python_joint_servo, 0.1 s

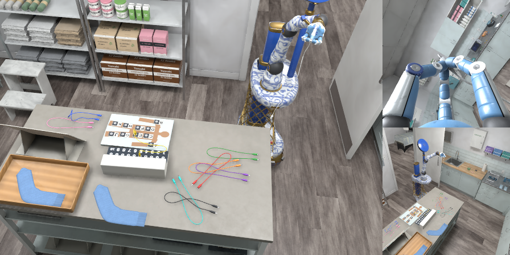R joints -20 3 2 53 -68 46 -129, 571 28 828, 93 -34 16, 16 -5 -99, 1, tips 0 -5 142, 10 1 144, -9 1 144. Torso joints 531. Base. Camera 1993 -400 1796, -64 -6 -76, -11 99 1
arm.servo_j([-0.346, 0.049, 0.042, 0.928, -1.183, 0.799, -2.248])
arm.gripper.move(0.001)
arm.move_thumb(0.000, -0.005, 0.142)
arm.move_index(0.010, 0.001, 0.144)
arm.move_middle(-0.009, 0.001, 0.144)
torso.move(0.531)
base.move(0.000, 0.000, 0.000)

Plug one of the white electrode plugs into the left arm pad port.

arm.servo_j([-0.343, 0.049, 0.040, 0.928, -1.177, 0.795, -2.250])
arm.gripper.move(0.016)
arm.move_thumb(0.000, 0.010, 0.132)
arm.move_index(-0.016, -0.009, 0.124)
arm.move_middle(0.018, -0.011, 0.124)
base.move(0.002, -0.024, 0.000)
